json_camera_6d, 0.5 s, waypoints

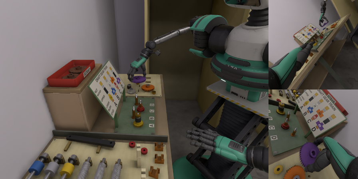R 25 -74 1068, 2 89 46, -86 25 -44, 85, tips 15 -3 124, 23 96 125, 6 98 125, -10 43 56, -22 42 51. L 273 234 598, -31 64 70, 68 67 -31, 30, tips 55 -104 74, 27 -144 97, 4 -153 102, -17 -145 98, -40 -122 85. Base. Camera 547, -3 -88 -47
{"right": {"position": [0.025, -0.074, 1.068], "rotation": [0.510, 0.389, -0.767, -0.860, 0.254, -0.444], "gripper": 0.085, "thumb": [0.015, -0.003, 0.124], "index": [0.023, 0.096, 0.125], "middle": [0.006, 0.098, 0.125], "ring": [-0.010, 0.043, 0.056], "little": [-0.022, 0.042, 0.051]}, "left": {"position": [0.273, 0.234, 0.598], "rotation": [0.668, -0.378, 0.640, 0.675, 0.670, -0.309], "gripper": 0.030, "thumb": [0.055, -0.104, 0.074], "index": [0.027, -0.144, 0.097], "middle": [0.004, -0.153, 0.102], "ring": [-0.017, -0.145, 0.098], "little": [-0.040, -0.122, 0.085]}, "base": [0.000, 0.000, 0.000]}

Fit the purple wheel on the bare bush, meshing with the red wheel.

{"right": {"position": [0.012, -0.003, 0.943], "rotation": [0.802, 0.253, -0.541, -0.596, 0.383, -0.705], "gripper": 0.070, "thumb": [0.016, 0.032, 0.123], "index": [0.023, 0.077, 0.126], "middle": [0.006, 0.082, 0.125], "ring": [-0.011, 0.043, 0.055], "little": [-0.021, 0.041, 0.052]}, "left": {"position": [0.273, 0.235, 0.598], "rotation": [0.668, -0.379, 0.640, 0.675, 0.669, -0.309], "gripper": 0.030, "thumb": [0.056, -0.104, 0.074], "index": [0.027, -0.143, 0.097], "middle": [0.004, -0.153, 0.102], "ring": [-0.017, -0.145, 0.098], "little": [-0.040, -0.122, 0.085]}, "base": [0.000, 0.000, 0.000]}
